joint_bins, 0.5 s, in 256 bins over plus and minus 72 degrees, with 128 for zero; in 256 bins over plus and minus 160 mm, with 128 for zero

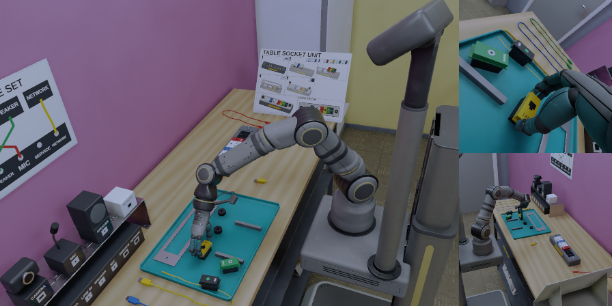R joints -38 27 -12 95 51 50 -92, 429 310 39, 0 0 -100, 3 100 0, 46, tips 13 9 105, 18 68 105, 3 68 105. Torso joints 444. Base. Camera -57 965 900, 40 -73 -56, -90 -43 -10

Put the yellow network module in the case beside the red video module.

128 121 125 126 122 134 137 91 129 141 124 128 119 126 129 121 126 128 128 128 128
